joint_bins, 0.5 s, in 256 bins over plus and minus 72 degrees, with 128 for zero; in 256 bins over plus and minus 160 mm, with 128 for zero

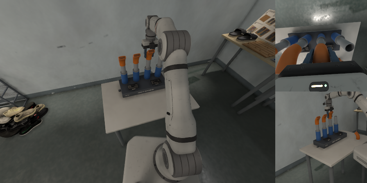R joints -10 45 59 0 78 -11, 722 113 286, -2 0 -100, 35 -94 -1, 48. Torso joints 448. Base. Camera -1 155 753, 62 4 -79, 6 -100 0

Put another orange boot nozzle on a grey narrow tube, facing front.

128 128 131 128 125 129 103 128 128 128 128
